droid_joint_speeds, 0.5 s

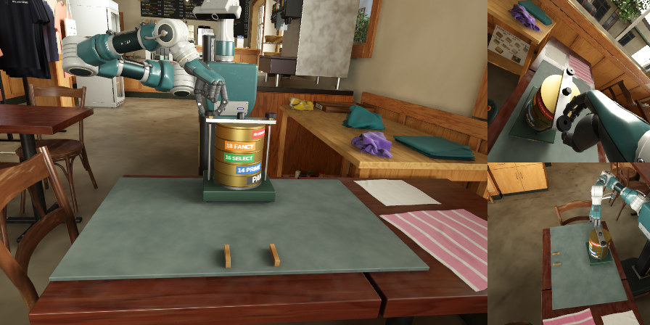R joints 118 67 -93 124 116 -66 -8, 405 -120 261, 0 -1 -100, 41 91 -1, 24, tips 9 26 124, 24 69 125, 4 62 124, -10 43 56, -22 42 51. Torso joints 563. Base. Camera 1266 -282 412, -90 28 -33, 28 96 6

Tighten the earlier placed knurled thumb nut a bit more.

[0.00, 0.00, 0.00, -0.01, 0.00, 0.00, -0.01, 0.50, 0.007, -0.022, 0.002, 0.000, 0.012, 0.000, 0.003, 0.032, 0.004, 0.001, -0.007, 0.017, 0.000, -0.006, 0.015, 0.000, 0.000, 0.000, 0.000]
